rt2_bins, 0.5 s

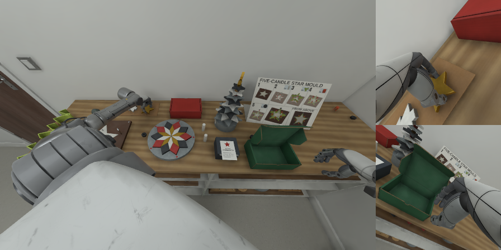R 577 -280 206, 12 8 -99, 84 53 14, 29, tips 15 28 134, 24 74 136, 6 74 135, -12 74 131. L 502 699 22, 0 0 -100, -98 -18 0, 29, tips 13 -18 134, 16 -79 135, 7 -47 72, -11 -44 64. Base. Head 36 51. Camera 115 45 696, 51 37 -78, 59 -81 0

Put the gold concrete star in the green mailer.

0 128 128 128 128 128 128 181 128 128 128 128 128 128 128 128 128 128 128 128 128 115 184 128 127 128 220 128 128 128 128 128 128 128 128 125 128 127 126 128 128 128 128 128
